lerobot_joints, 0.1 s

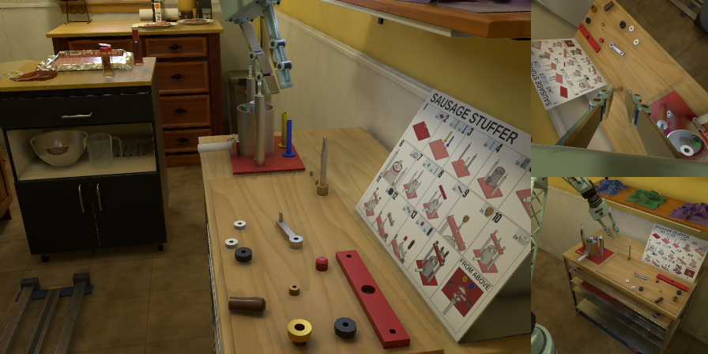R joints -19 33 97 -38 51 3, 852 111 1131, 24 -42 -88, -59 66 -47, 30. Torso joints 147. Base. Camera 656 -946 1378, 14 90 -41, 99 -16 -1
{"j1.pos": -18.7, "j2.pos": 33.1, "j3.pos": 96.7, "j4.pos": -37.6, "j5.pos": 50.6, "j6.pos": 2.9, "grip.pos": 17, "t1.pos": 147.0, "forward.pos": 0.0, "left.pos": 0.0, "turn_left.pos": 0.0}

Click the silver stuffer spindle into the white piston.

{"j1.pos": -11.9, "j2.pos": 33.1, "j3.pos": 95.6, "j4.pos": -23.9, "j5.pos": 43.1, "j6.pos": 2.8, "grip.pos": 17, "t1.pos": 147.0, "forward.pos": 0.1, "left.pos": 0.0, "turn_left.pos": 0.0}
